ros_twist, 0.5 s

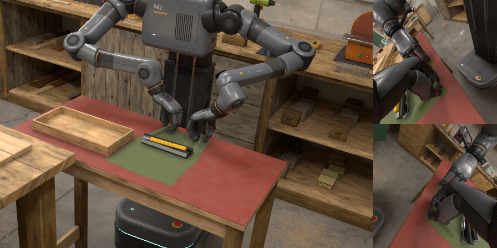R 346 118 17, 0 0 -100, 11 99 0, 13, tips 17 29 124, 25 61 125, 6 56 125, -14 57 121. L 359 249 17, 0 0 -100, 11 99 0, 15, tips 16 -28 124, 25 -63 124, 6 -58 125, -14 -58 121. Base. Camera 1792 703 803, -84 -30 -44, -38 92 10

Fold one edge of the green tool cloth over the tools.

right_twist: {linear: {x: 0.000, y: 0.004, z: 0.000}, angular: {x: 0.00, y: 0.00, z: 0.00}}
right_gripper: {position: 0.000}
right_thumb: {thumb_x: 0.002, thumb_y: 0.017, thumb_z: -0.002}
right_index: {index_x: -0.001, index_y: -0.014, index_z: 0.000}
right_middle: {middle_x: 0.000, middle_y: -0.014, middle_z: -0.001}
right_ring: {ring_x: 0.001, ring_y: -0.017, ring_z: 0.000}
left_twist: {linear: {x: 0.000, y: -0.002, z: 0.002}, angular: {x: 0.00, y: 0.00, z: 0.00}}
left_gripper: {position: 0.000}
left_thumb: {thumb_x: 0.000, thumb_y: -0.015, thumb_z: -0.001}
left_index: {index_x: -0.001, index_y: 0.014, index_z: 0.000}
left_middle: {middle_x: 0.000, middle_y: 0.015, middle_z: 0.000}
left_ring: {ring_x: 0.001, ring_y: 0.016, ring_z: 0.000}
cmd_vel: {linear: {x: 0.000, y: 0.000}, angular: {z: 0.000}}
